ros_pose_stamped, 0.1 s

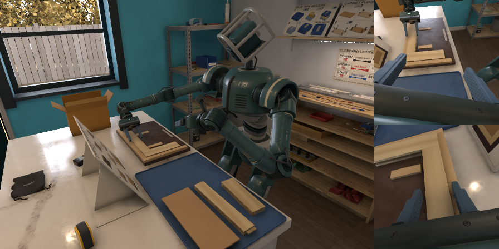R 543 -299 55, 0 81 -58, 100 0 0, 53. L 429 81 236, -8 -90 -44, -95 19 -23, 104. Base. Camera 901 833 626, -48 -78 -40, -85 53 -3
right_pose: {position: {x: 0.5432, y: -0.2994, z: 0.0553}, orientation: {x: -0.628, y: -0.629, z: -0.325, w: 0.324}}
right_gripper: {position: 0.0529}
left_pose: {position: {x: 0.4288, y: 0.0808, z: 0.2357}, orientation: {x: 0.488, y: -0.692, z: 0.406, w: 0.342}}
left_gripper: {position: 0.1038}
base: {forward: 0.0000, left: 0.0000, turn_left: 0.000}

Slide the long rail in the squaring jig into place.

right_pose: {position: {x: 0.5440, y: -0.2992, z: 0.0799}, orientation: {x: -0.629, y: -0.626, z: -0.326, w: 0.325}}
right_gripper: {position: 0.0590}
left_pose: {position: {x: 0.4343, y: 0.1006, z: 0.2280}, orientation: {x: 0.529, y: -0.666, z: 0.408, w: 0.331}}
left_gripper: {position: 0.0683}
base: {forward: 0.0000, left: 0.0001, turn_left: 0.000}
